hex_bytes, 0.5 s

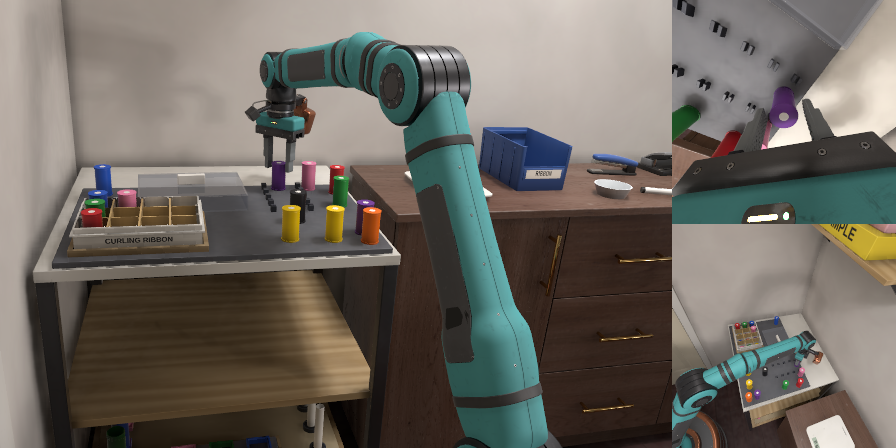R -115 408 1461, 0 100 0, -86 0 52, 50. Camera 481, 2 35 93, 100 -6 0

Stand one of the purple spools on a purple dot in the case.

8047FE803800800800BE4
